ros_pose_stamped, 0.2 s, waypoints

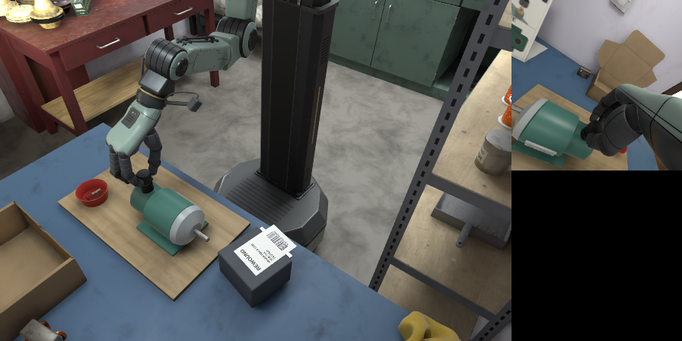R 677 166 156, 0 1 -100, 100 -8 0, 22, tips 19 34 148, 31 75 149, 8 76 149, -13 51 67. Base. Camera 976 764 771, -54 -47 -70, -66 75 0
pose: {position: {x: 0.6765, y: 0.1662, z: 0.1561}, orientation: {x: -0.735, y: -0.678, z: -0.004, w: 0.003}}
gripper: {position: 0.0220}
thumb: {thumb_x: 0.0193, thumb_y: 0.0343, thumb_z: 0.1484}
index: {index_x: 0.0306, index_y: 0.0751, index_z: 0.1495}
middle: {middle_x: 0.0081, middle_y: 0.0757, middle_z: 0.1491}
ring: {ring_x: -0.0135, ring_y: 0.0513, ring_z: 0.0669}
base: {forward: 0.0000, left: 0.0000, turn_left: 0.000}

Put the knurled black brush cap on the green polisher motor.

pose: {position: {x: 0.6772, y: 0.1652, z: 0.1541}, orientation: {x: -0.826, y: -0.564, z: 0.001, w: 0.001}}
gripper: {position: 0.0074}
thumb: {thumb_x: 0.0214, thumb_y: 0.0573, thumb_z: 0.1414}
index: {index_x: 0.0287, index_y: 0.0638, index_z: 0.1459}
middle: {middle_x: 0.0076, middle_y: 0.0652, middle_z: 0.1449}
ring: {ring_x: -0.0134, ring_y: 0.0505, ring_z: 0.0675}
